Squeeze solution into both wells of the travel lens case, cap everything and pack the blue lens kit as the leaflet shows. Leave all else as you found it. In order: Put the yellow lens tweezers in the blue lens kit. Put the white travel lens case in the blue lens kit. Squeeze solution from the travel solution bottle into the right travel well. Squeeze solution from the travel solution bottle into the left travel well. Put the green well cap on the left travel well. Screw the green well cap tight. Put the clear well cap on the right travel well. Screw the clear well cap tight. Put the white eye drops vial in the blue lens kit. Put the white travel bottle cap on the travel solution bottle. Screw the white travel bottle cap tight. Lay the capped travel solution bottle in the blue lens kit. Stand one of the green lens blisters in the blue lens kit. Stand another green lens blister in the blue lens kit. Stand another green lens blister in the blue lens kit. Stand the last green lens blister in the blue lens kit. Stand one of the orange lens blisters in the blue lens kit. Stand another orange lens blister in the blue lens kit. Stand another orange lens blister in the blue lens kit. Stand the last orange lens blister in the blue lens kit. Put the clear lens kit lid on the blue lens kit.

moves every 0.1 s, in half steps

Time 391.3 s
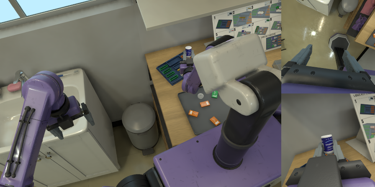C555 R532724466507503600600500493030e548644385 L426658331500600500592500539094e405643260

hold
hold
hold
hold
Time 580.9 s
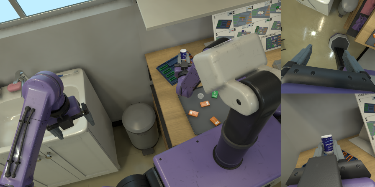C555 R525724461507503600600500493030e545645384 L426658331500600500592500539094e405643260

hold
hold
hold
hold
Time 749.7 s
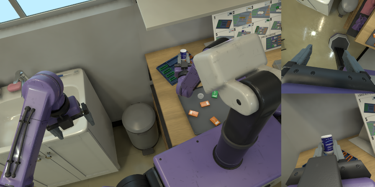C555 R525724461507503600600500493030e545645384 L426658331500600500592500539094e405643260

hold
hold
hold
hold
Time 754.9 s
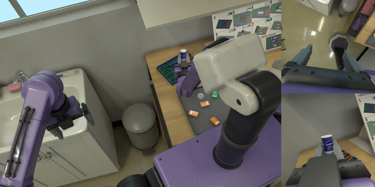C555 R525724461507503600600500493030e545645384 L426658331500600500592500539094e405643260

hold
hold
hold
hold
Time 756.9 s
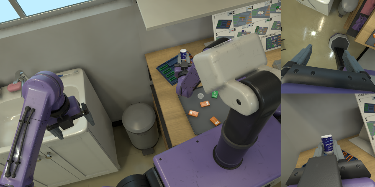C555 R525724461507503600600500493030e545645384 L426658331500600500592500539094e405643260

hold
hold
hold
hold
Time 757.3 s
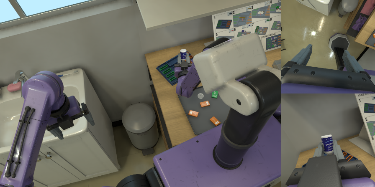C555 R525724461507503600600500493030e545645384 L426658331500600500592500539094e405643260

hold
hold
hold
hold
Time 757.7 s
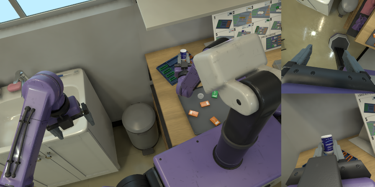C555 R525724461507503600600500493030e545645384 L426658331500600500592500539094e405643260

hold
hold
hold
hold
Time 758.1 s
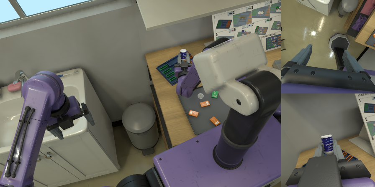C555 R525724461507503600600500493030e545645384 L426658331500600500592500539094e405643260

hold
hold
hold
hold
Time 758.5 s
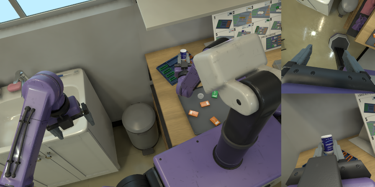C555 R525724461507503600600500493030e545645384 L426658331500600500592500539094e405643260

hold
hold
hold
hold
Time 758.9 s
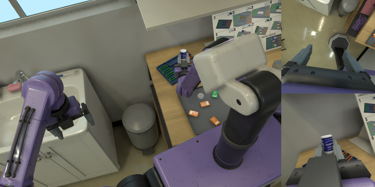C555 R525724461507503600600500493030e545645384 L426658331500600500592500539094e405643260

hold
hold
hold
hold
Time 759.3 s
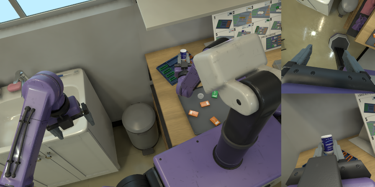C555 R525724461507503600600500493030e545645384 L426658331500600500592500539094e405643260

hold
hold
hold
hold
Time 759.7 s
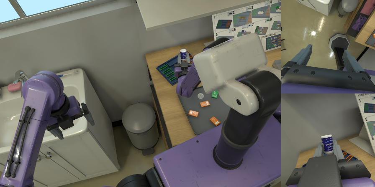C555 R525724461507503600600500493030e545645384 L426658331500600500592500539094e405643260

hold
hold
hold
hold
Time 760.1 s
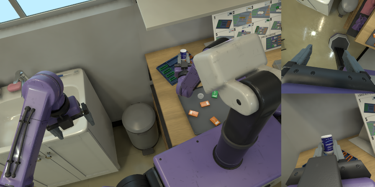C555 R525724461507503600600500493030e545645384 L426658331500600500592500539094e405643260

hold
hold
hold
hold
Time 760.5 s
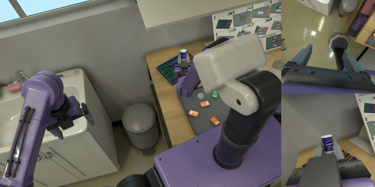C555 R525724461507503600600500493030e545645384 L426658331500600500592500539094e405643260

hold
hold
hold
hold
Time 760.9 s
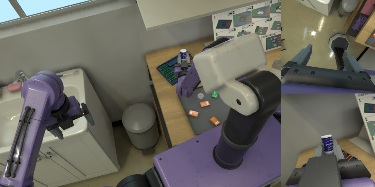C555 R525724461507503600600500493030e545645384 L426658331500600500592500539094e405643260

hold
hold
hold
hold
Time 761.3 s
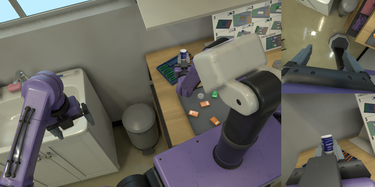C555 R525724461507503600600500493030e545645384 L426658331500600500592500539094e405643260

hold
hold
hold
hold
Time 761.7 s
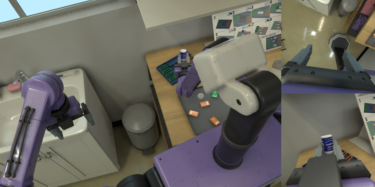C555 R525724461507503600600500493030e545645384 L426658331500600500592500539094e405643260

hold
hold
hold
hold
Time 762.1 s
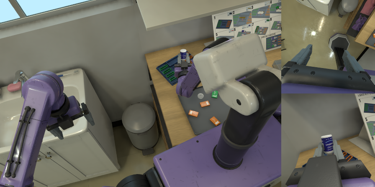C555 R525724461507503600600500493030e545645384 L426658331500600500592500539094e405643260

hold
hold
hold
hold
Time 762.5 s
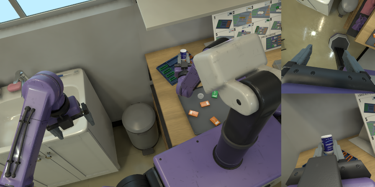C555 R525724461507503600600500493030e545645384 L426658331500600500592500539094e405643260

hold
hold
hold
hold
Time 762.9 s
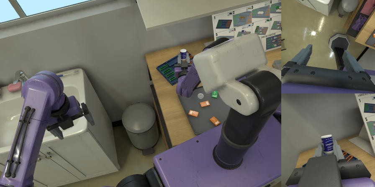C555 R525724461507503600600500493030e545645384 L426658331500600500592500539094e405643260

hold
hold
hold
hold
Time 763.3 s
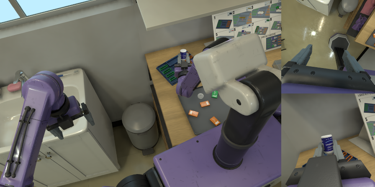C555 R525724461507503600600500493030e545645384 L426658331500600500592500539094e405643260

hold
hold
hold
hold
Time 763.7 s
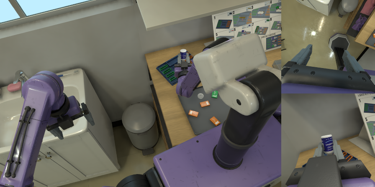C555 R525724461507503600600500493030e545645384 L426658331500600500592500539094e405643260

hold
hold
hold
hold
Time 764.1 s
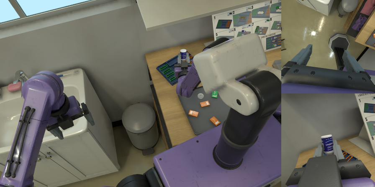C555 R525724461507503600600500493030e545645384 L426658331500600500592500539094e405643260

hold
hold
hold
hold
